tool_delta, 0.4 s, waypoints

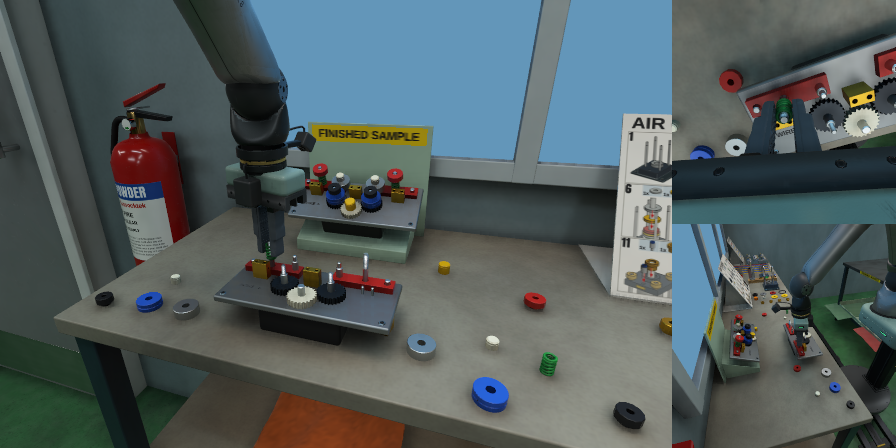R -102 250 507, 0 100 0, 84 0 -54, 15. Base. Camera 345, 0 39 92, 100 1 0

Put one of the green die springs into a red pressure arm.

R500500513500500500495 B500500500
